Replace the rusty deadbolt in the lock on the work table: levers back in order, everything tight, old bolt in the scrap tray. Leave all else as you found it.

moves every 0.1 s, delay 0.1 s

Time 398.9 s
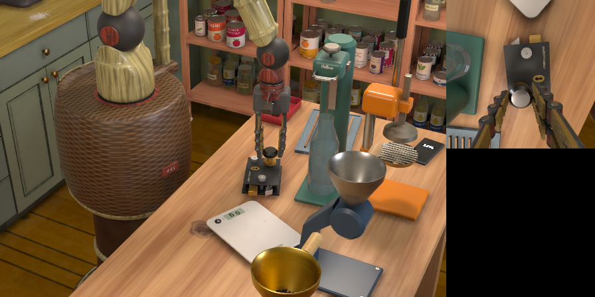C533 R529761657500600499406500535040e477604679

R498500500500560499500
R498500500500558500500
R498500500500546500500
R498500500500532499500
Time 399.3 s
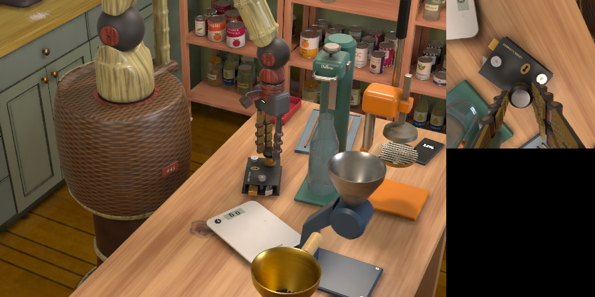C533 R529761657499600500458500591040e477604679

R498500500500523499500
R498500500500520500500
R498500500500519500500
R498500500500520500500
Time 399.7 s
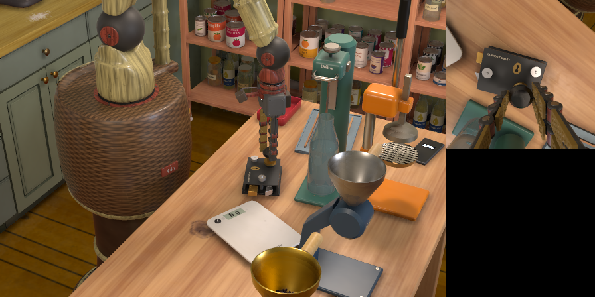C533 R529761657500600500487500599040e477604679

R498500500500532500500
R498500500500547500500
R499500500500556500500
R499500500501559499500
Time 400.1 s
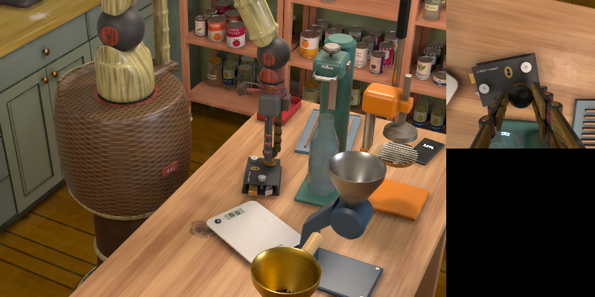C533 R529761657499600500545501589040e477604679

R499500500501560499500
R499500500500560499500
R499500500500559499500
R499500500501559499500
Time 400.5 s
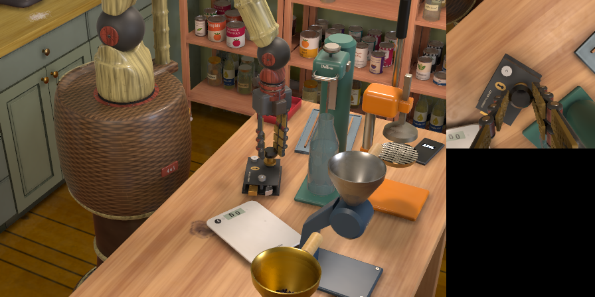C533 R529762657499600500596501526040e477604679

R499500500501559499500
R499500500500559499500
R499500500500560499500
R499500500500560499500
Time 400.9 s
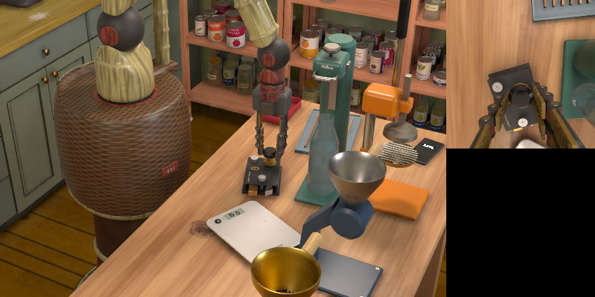C533 R529762657499600501584501446040e477604679

R499500500500560499500
R499498500500495500500
hold
hold
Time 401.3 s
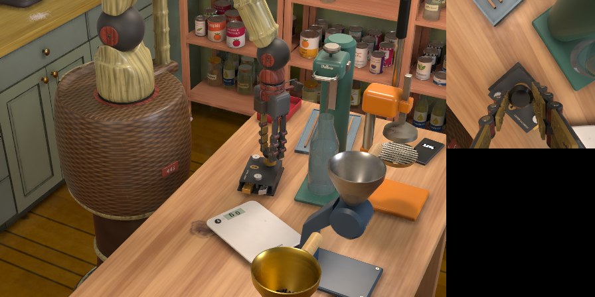C533 R529762657500600501571501430040e477604679

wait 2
R498499500500501500500
R498500500500502500500
R498501500500505500500
R498501500500508500500
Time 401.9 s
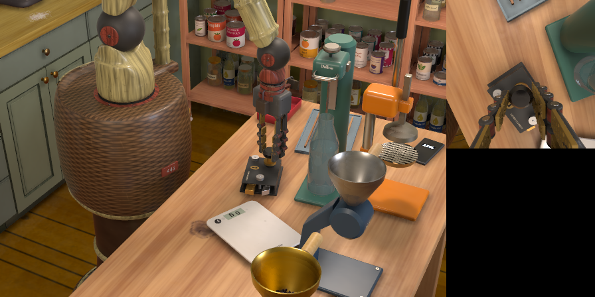C533 R529762657499600501573501432040e477604679

R498501500500509500500
R498501500500508500500
R498501500500506500500
R498500500
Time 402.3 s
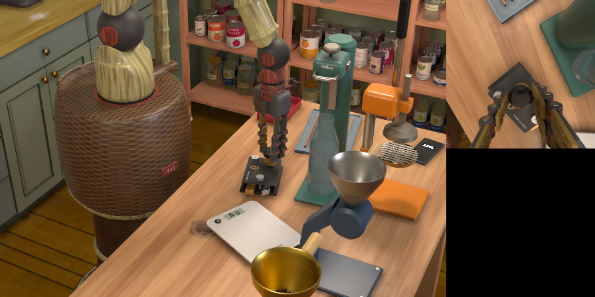C533 R529762657500600501566501425040e477604679

hold
hold
R498500500500501500520
hold
hold
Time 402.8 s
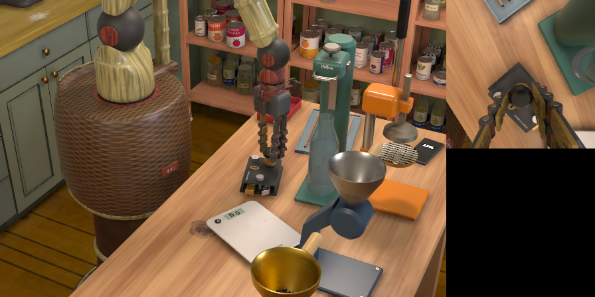C533 R529762657500600501565501424040e477604679

hold
hold
R499498500
hold
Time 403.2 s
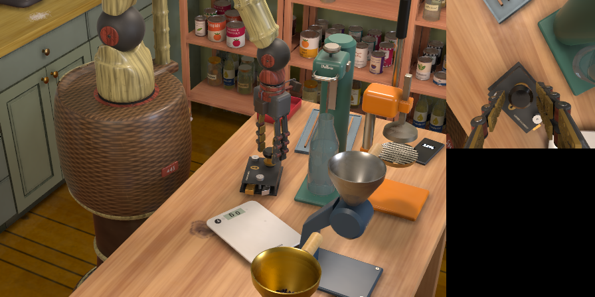C533 R529762657499600501565501424060e478604679

hold
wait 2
R499485500
R498470500
R499455500
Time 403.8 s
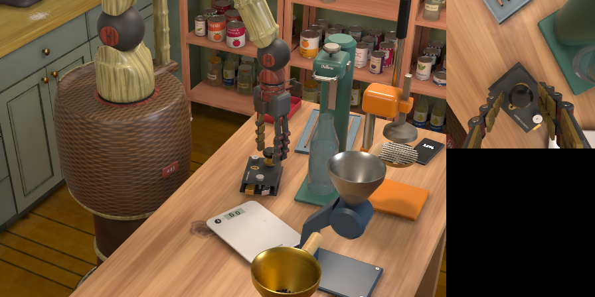C533 R529759657499600501565501424060e474601680

R497451500
R499453500
R499462500500500500500
R500477500
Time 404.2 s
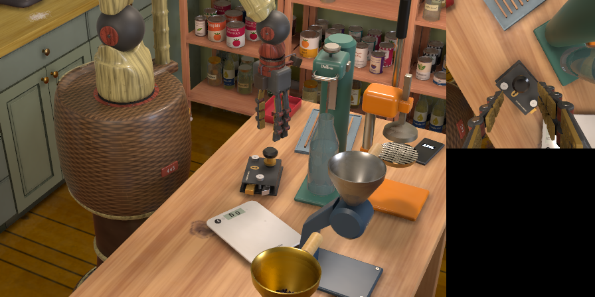C533 R529740657500600500565500424060e462594685

hold
hold
hold
hold
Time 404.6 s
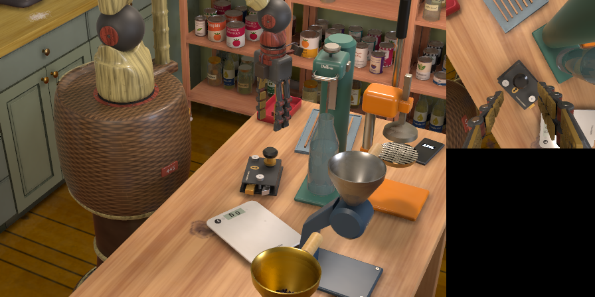C533 R530737657500600500565500424060e461593686

hold
R498498500
hold
hold
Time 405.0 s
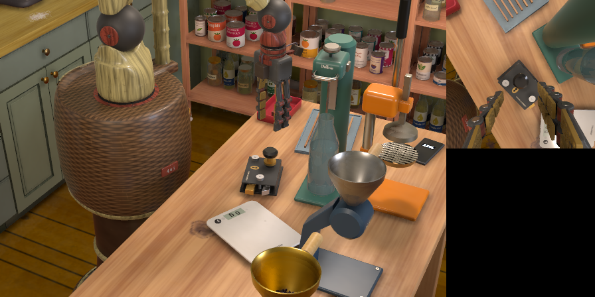C533 R529737657500600500565500424060e461593686

hold
hold
hold
hold
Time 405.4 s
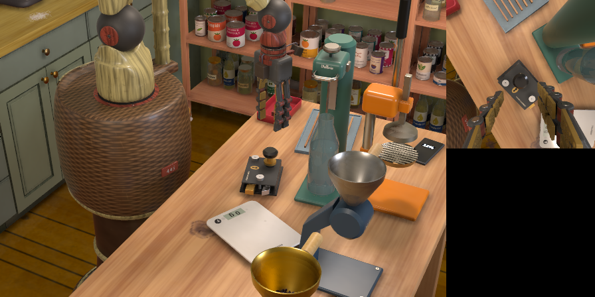C533 R529737657500600500565500424060e461593686

hold
hold
hold
hold
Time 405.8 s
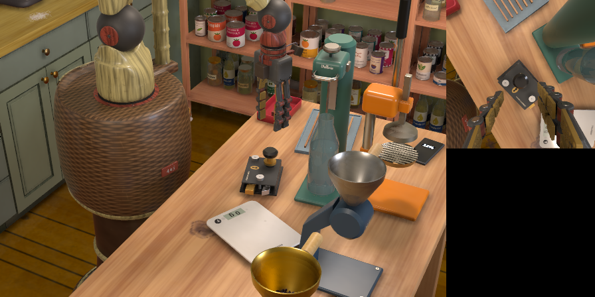C533 R529737657500600500565500424060e461593686

done
